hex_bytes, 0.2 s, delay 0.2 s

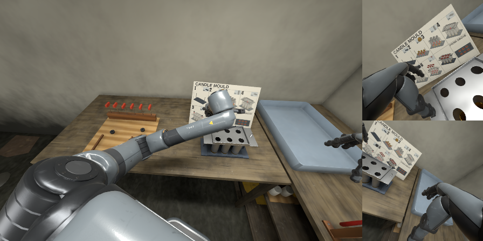R 504 349 183, 1 100 -1, 32 1 95, 96, tips 17 -13 122, 29 106 123, 6 107 125, -18 107 121. L 162 443 451, 1 100 1, -8 1 -100, 55, tips 17 1 124, 28 -98 125, 6 -44 75, -13 -40 66. Base. Head 27 45. Camera 646, 0 70 71, 100 0 0

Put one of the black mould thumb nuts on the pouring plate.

8008008008008008000008008008008008008008008008008008008005B67C188D7FF7EB830B098007B07FC7F786C7FD800800800800800800800800800800800
